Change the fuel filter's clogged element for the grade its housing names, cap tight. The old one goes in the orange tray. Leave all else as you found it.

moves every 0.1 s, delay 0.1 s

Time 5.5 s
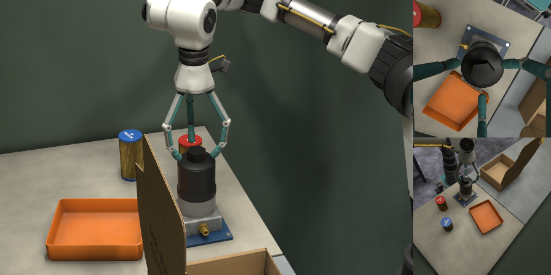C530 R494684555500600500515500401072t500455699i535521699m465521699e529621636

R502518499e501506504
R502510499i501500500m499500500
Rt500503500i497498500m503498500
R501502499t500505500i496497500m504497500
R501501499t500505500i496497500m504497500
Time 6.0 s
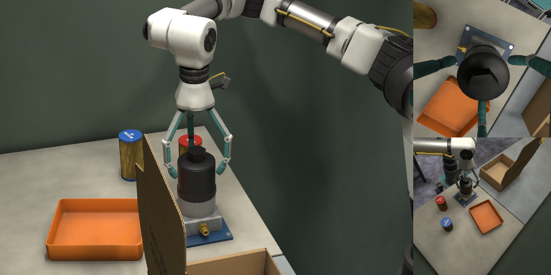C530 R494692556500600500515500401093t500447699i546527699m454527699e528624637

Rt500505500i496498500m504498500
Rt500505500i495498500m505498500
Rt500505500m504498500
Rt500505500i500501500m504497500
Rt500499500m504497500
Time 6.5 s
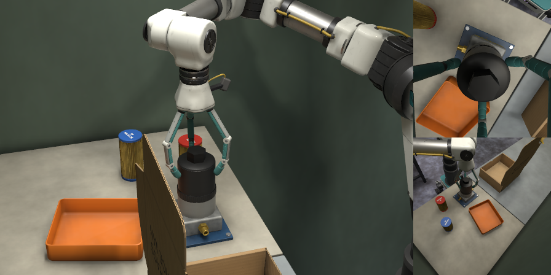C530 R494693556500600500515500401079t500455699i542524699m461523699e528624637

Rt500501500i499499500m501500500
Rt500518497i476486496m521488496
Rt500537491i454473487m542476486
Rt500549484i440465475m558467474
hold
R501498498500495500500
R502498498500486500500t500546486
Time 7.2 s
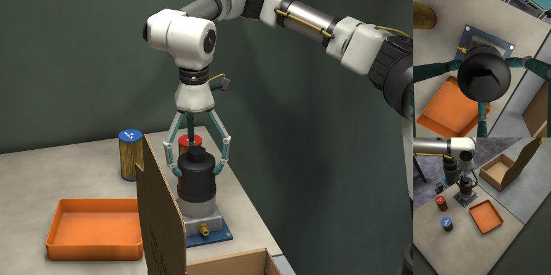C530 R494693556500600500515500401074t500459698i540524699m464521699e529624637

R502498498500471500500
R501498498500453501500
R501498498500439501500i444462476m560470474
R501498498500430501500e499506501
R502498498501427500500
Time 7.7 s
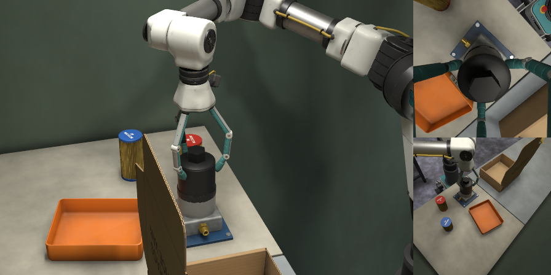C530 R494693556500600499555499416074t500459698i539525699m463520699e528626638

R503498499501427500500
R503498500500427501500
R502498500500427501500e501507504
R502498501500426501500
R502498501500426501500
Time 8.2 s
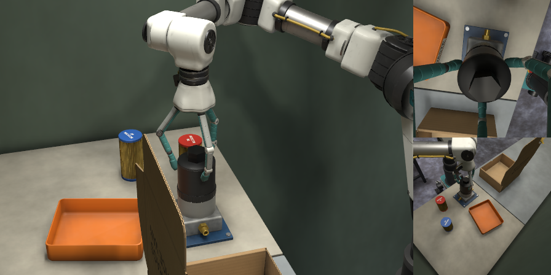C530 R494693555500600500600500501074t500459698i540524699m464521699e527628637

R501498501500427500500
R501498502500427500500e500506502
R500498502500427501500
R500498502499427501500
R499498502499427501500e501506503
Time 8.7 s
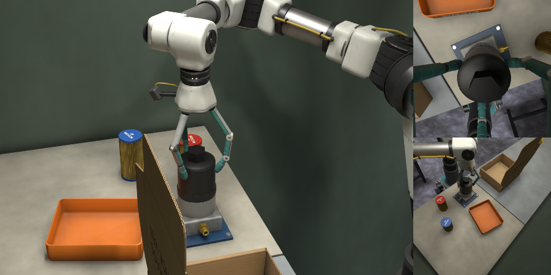C530 R495693555501600500542500591074t500459698i539524699m463521699e527631637

R499498502500427500500
R498498501500427500500
R498498501500427500500i443464476m560470474e500504501
R498498500499427500500
R498498500499427500500
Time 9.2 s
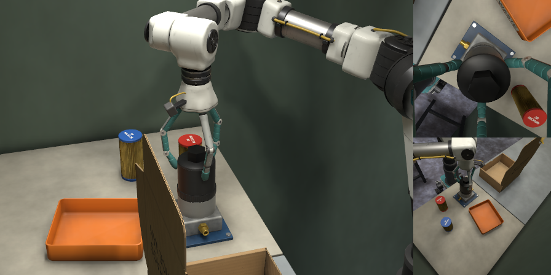C530 R496692555501600501454500589074t500459698i539523699m463521699e526633637

R498498499499427500500
R498498499499427500500e500505501
R498498498499434500500t500524495i469481493m532484492
R499498497500447500500t500501500i499500500m500500501
R499498497500464500500t500499500i501501500m499500500
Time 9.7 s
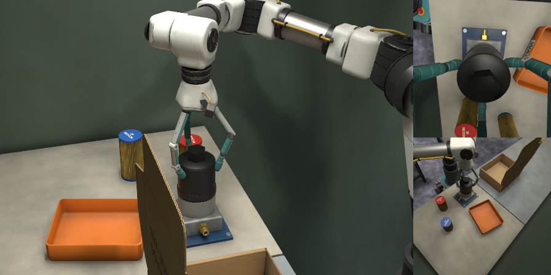C530 R495692556500600500400500509074t500458698i540523699m463521699e526634637

R500498497500480500500m499501500
R500499498500500500500t500500499i502501500m500502500
R501499498500521500500t500499500i503501500m500502500
R501499498500541500500t500495501i505502501m496505500
R501499498500557500500t500494501i502501500e503496504
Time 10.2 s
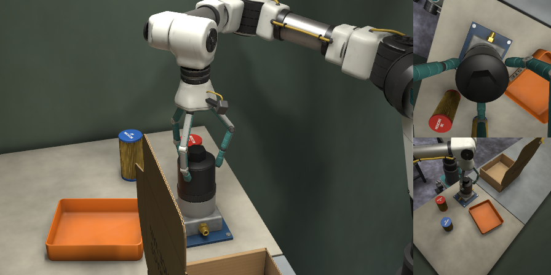C530 R495692556500600500401500486081t500454698i542525699m459522700e526635637

R501498499500567500500t500496501m497502500
R501498500500572500500t500499500
R501498500500574500500t500501500
R501499499500575500500e503494503
R502499499500575500500
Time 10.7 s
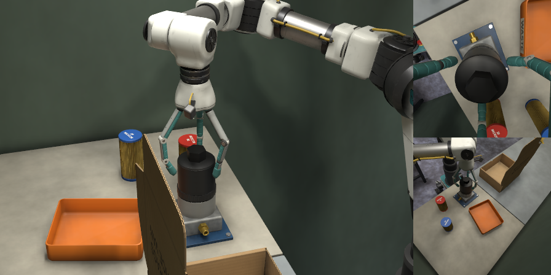C530 R495692555500600500426500568089t500449699i544526699m456525700e526633637

R502499499500575500500
R501499499501575500500
R501499500501575500500
R501499499501575500500e502496502
R501499499500576500500
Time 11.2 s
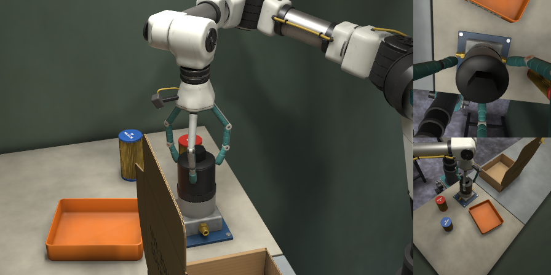C530 R495692555500600500521500598089t500449699i544526699m456525700e527631637

R502498499500576500500
R501498499500575500500e503493502
R501499499500575500500
R501499499501575500500
R502499499501575500500
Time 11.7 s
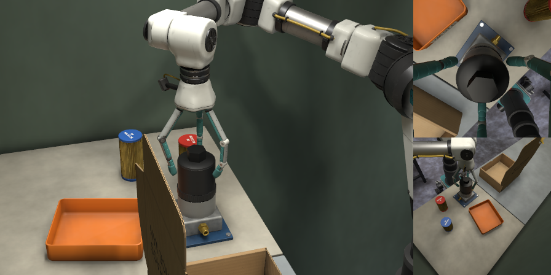C530 R495692555500600500595500531089t500449699i544526699m456525700e527628637

R501499499501575500500e502493501
R501499499500575500500
R501499499500575500500
R501498499500572500500
R502499499500565500500
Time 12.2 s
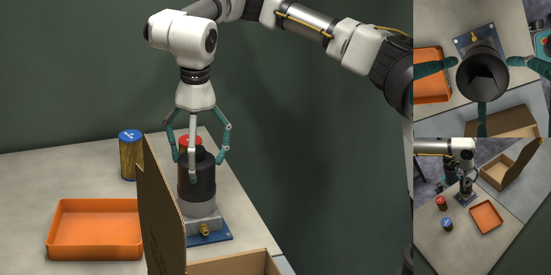C530 R495692555500600500567500426089t500449699i544526699m456525700e528625637

R501499499500551500500t500505500i496497500m504498500
R501499499500534500500
R501498499500519500500t500505500i496497500m504498500
Rt500505500i496497500m504498500
Rt500500501i496498500m504498500
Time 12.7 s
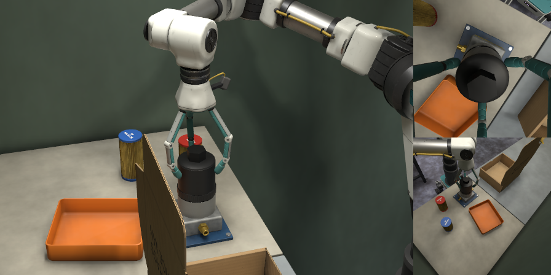C530 R495692555500600500518500402081t500454699i541523699m459523700e528625637

Rt500499500i500501500m504497500
Rt500510499i488494499m511493499
Rt500530493i466481491m533481491
R501499500500498500500t500546487i445469479m554469479
R501499499500491500500t500549485i441466475m559466474e501500500
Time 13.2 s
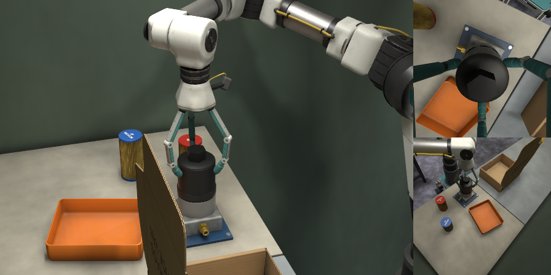C530 R495692556500600500515500401075t500457699i538522699m462521699e528625637

R501498498500480500500t500547486
R502498498500462501500t500546486i441466475
R502498498500446501500m559467474
R502498498500434501500e498504501
R502498498501429500500
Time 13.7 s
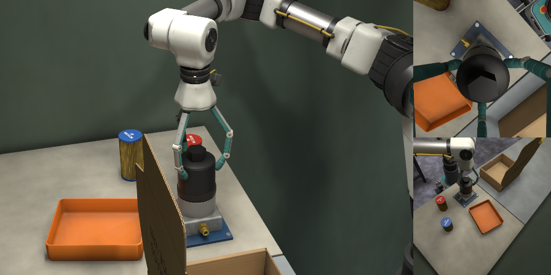C530 R495692556500600499555499416074t500458698i538522699m462522699e528625638

R502498498501427500500
R502498499500426501500
R502498499500426501500
R502498499500426501500e500506502
R502498499500427501500
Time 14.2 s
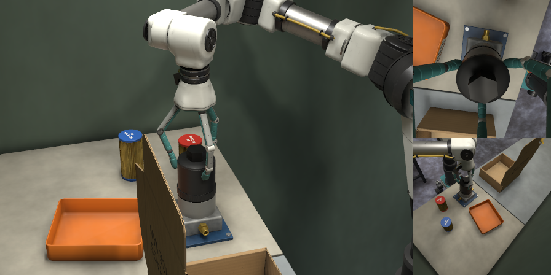C530 R495692555500600500600500502074t500458698i538523699m462522699e527628637

R502498500500427501500
R502498500500427500500i441465474m560467473
R501498500500427500500
R501498500499427500500e501505503
R501498500499427500500
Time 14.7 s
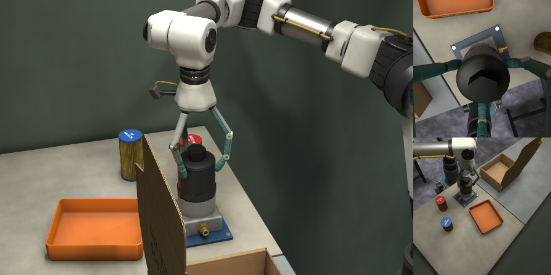C530 R495692555501600500542499591074t500458698i538523699m462522699e526630637

R501498500499427501500
R501498500499427500500i441466475m561468474
R500498500499427500500
R500498500499426500500e501506503
R500498500499426500500
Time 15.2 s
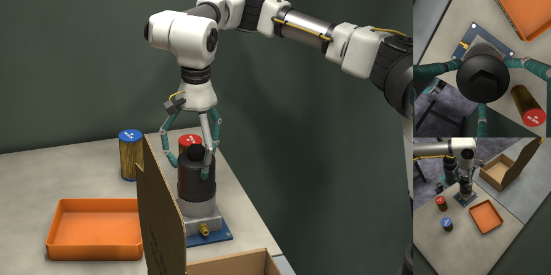C530 R495692555500600500454500589074t500458698i538523699m462522699e526632637

R500498500499427500500
R500498500500427500500
R499498499500429500500t500535491i454474484m548475483e500504501
R499498499500440500500t500512498i483491497m517491497
R499498499500455499500t500499500i500501500m499500500
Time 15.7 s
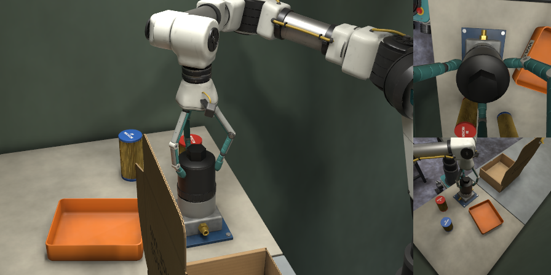C530 R495692556500600500400500509074t500458698i538522699m462522699e526634637

R500498499500473499500t500499500i501501500m499501500
R500498499500489499500t500499500i501501500m499502500
R501499499500510500500i501501500m499502500
R501499499500530500500t500496500i505503500m496503500
R501499499500550500500t500495500i504502500
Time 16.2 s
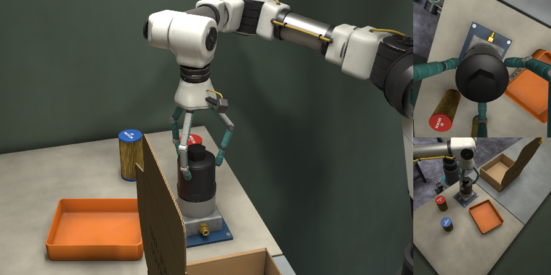C530 R495692556500600500400500491083t500453698i542525699m459524700e526634637

R501499499500563500500t500495501e502497502
R501499499500571500500t500498501m499500500
R502498499500574500500t500500501
R502498499500575500500e503494503
R502499499500575500500
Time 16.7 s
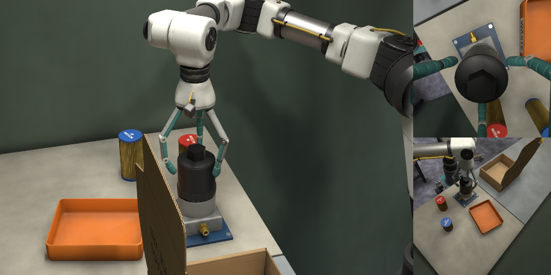C530 R495692556500600500434501575089t500449700i544526699m456525700e526633637

R501499499501575500500
R501499499501575500500
R501498499500575500500e502495501
R501499499500575500500
R502499499500575500500
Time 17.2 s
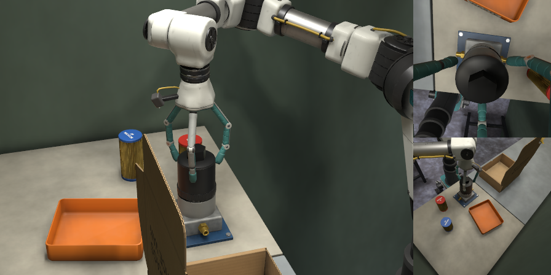C530 R495692555500600500522500598089t500449700i544526699m456525700e527631637

R502499499500575500500
R501499499501575500500e503494503
R501498499501575500500
R501499499501575500500
R501498499500575500500
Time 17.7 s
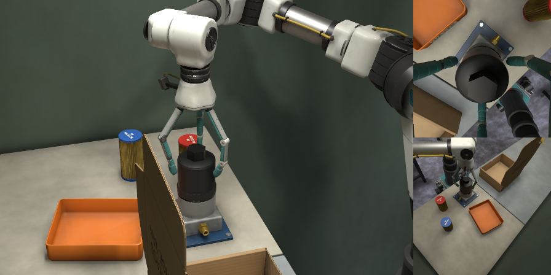C530 R495692556500600500595500531089t500449700i544526699m456525700e527629637

R501499499500575500500e502494501
R501499500500576500500
R501499499500576500500
R502499499500574500500
R502499499500568500500
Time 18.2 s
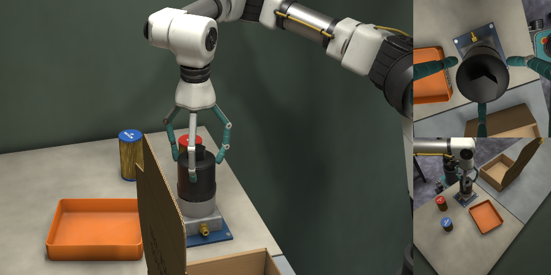C530 R495692556500600500574500433089t500449700i544526699m456525700e528626638

R501499499501559500500t500503500i498498500m502499500e502494501
R501499499501542500500t500505500i496497500m504498500
R501498499500526500500t500505500i496497500
R501498499500513500500t500505500i496498500m504497500
Rt500505500i496498500m504497500
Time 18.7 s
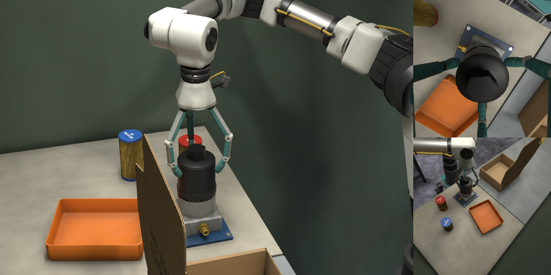C530 R495692556500600500517500401080t500454700i541523699m460523700e529624637

Rt500500499i499500500m504497500
Rt500517497i478488496m521488496
Rt500535491i456475487m542476487
Rt500549485i440466475m558466475
R501499499500495500500
R501498498500486500500t500546486m558467475
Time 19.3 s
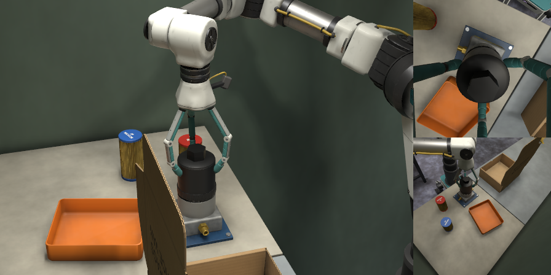C530 R495692556500600500515500401074t500458698i538522699m462522699e529624637

R501498498500471500500
R501498498500453501500
R502498498500439501500e499505502
R502498498500431501500
R502498498500428500500
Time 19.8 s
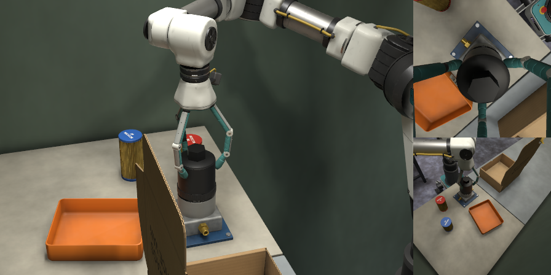C530 R495692556500600499555499417074t500459698i538522699m462522699e528625638

R502498498500426500500
R502498498500426500500e499507501
R503498499500426501500
R503498499500426501500
R503498499500426501500m559468475
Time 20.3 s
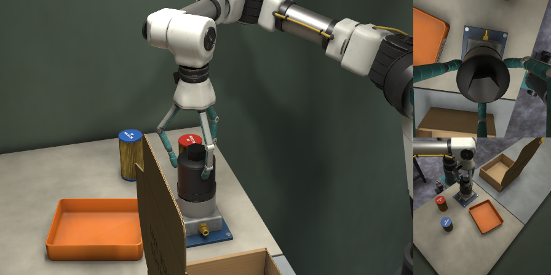C530 R495692555501600500600499502074t500459698i538522699m462522699e527628637

R502498500500426500500e500506502
R502498500500426500500
R502498500500426500500
R502498500499426500500
R501498501499426500500e501505503
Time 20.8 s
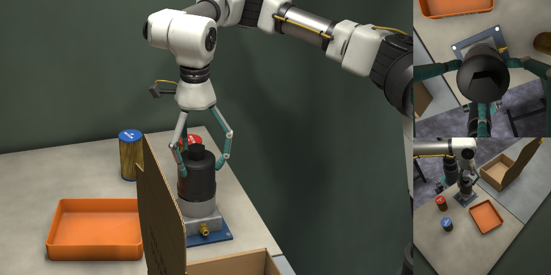C530 R495691555500600500551499586074t500459698i538522699m462522699e527630637

R501498501499426500500
R501498501499426500500
R501498501500426500500
R500498500500426500500
R500498500500426500500e500507502
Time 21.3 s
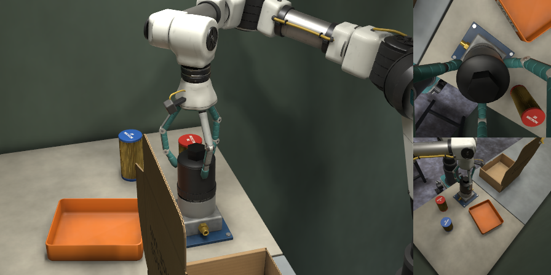C530 R495691555500600500454500589074t500458698i538522699m462522699e526632637

R500498500499427500500t500545487m560469475
R500498500499427500500
R499498500500434500500t500523495i468482492m532483492e500504501
R499498499500446500500t500500499i499500500m500499500
R500498499500463500500t500499500i500501500m499500500
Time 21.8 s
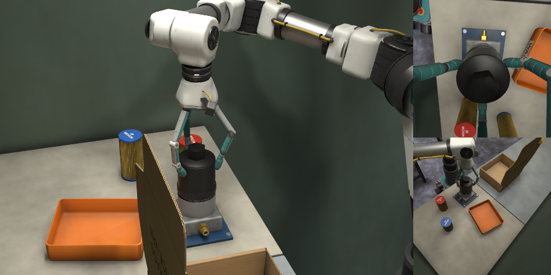C530 R495691556500600500400500509074t500458698i539522699m462522699e526634637

Rt500499500i501501500m499501500
R501499499500500500500i501501500m499502500
R501499499500521500500t500499500i502501500m499502500
R501499499501541500500t500495501i505503500m496503500
R501499499500557499500t500494501i504502500e502496502
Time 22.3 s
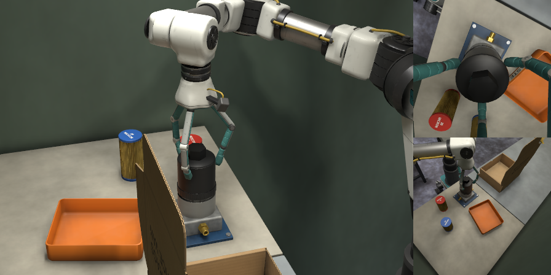C530 R495691556500600499401500485081t500454698i541523699m459524699e526635637

R501499499500567500500i502501500m498501500
R501498499500572500500t500499500
R501498499500574500500
R501499499500575500500e502494501
R502499499500575500500
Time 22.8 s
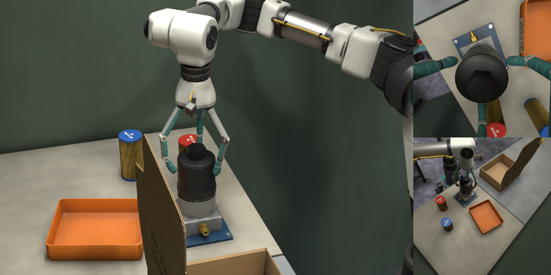C530 R495691556500600500426500567089t500449699i544525699m456525699e526633637

R502499499500576500500
R502499499500576500500
R501499499500575500500
R501499499500575500500e502495501
R501498499500575500500
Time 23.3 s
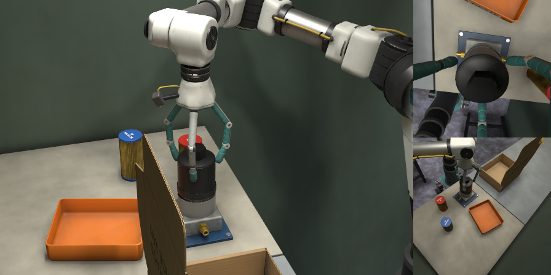C530 R495691555500600500521500598089t500449699i544525699m456525699e527631637

R501498499500575500500
R501498499500575500500e503492502
R501499499500575500500
R501499499501575500500
R501499499501576500500
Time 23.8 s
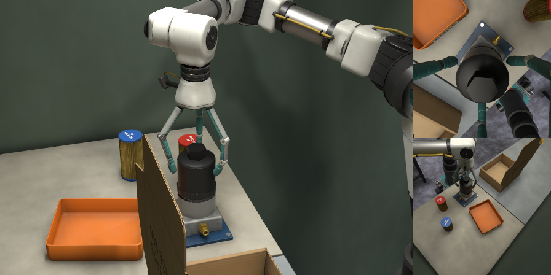C530 R495691555500600499595500531089t500449699i544525699m456525699e528628638

R502499499500576500500
R502499499500575500500e503494503
R502498499500575500500
R501498499500571500500
R501499499500565500500
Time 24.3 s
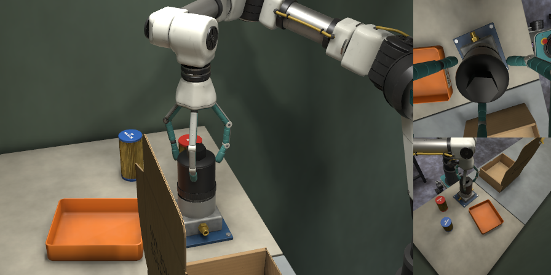C530 R495691555500600500568500426089t500449699i544525699m456525699e528625637

R501499500500551500500t500505500i495498500m504497500
R501499499500534500500
R501499499500519500500t500505500i496498500m504498500
R501499499500509500500t500505500i496497500m505498500
Rt500505500i496497500
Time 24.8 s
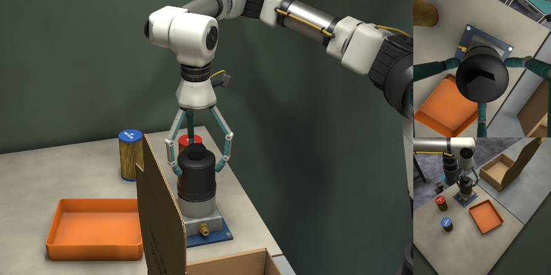C530 R495691556500600500518500402080t500454699i540524699m459523699e528624637

Rt500501500i498499500m501499500
Rt500518497i476487495m522486495
Rt500536491i455475485m544473485
R501499499500499500500t500548485i441467475m558466475
R501498499500491500500
R501498498500480500500m558466475e501500502
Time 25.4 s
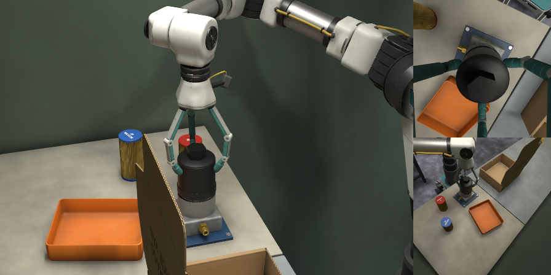C530 R495691556500600500515500401074t500458698i538522699m462522699e529624637

R501498498500462500500i442466475
R501498498500446500500
R502498498500435500500
R502498498500430501500
R502498498500428501500e499506501
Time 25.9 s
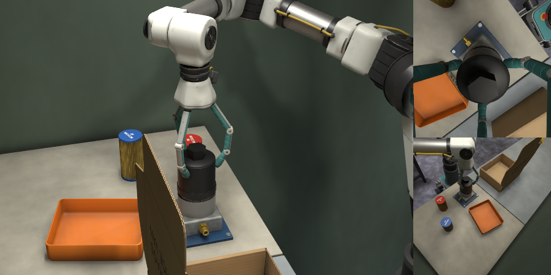C530 R495691556500600499563499422074t500458698i538522699m462522699e528625638

R502498498500427501500
R502498498500427500500
R502498499500427500500m559467475
R502498499500427500500e500506502
R503498499500427501500
